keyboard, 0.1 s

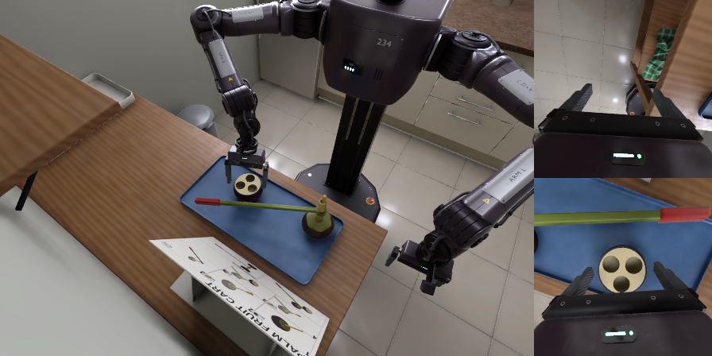R -91 808 558, -7 94 -33, -98 0 20, 110. L 371 821 255, 0 100 0, -86 0 50, 110. Base. Camera 881, -2 82 58, 100 3 0

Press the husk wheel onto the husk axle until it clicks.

R> f3
